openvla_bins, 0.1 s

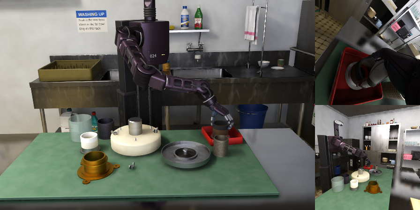R 295 94 1343, 2 95 32, 94 9 -32, 70, tips 12 1 104, 18 85 106, 4 81 105, -11 78 103, -24 88 86. Base. Camera 601, -2 -95 -32

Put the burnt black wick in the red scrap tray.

128 128 128 128 128 128 240 128 126 128 128 130 127 128 130 128 128 130 128 128 130 127 128 128 128
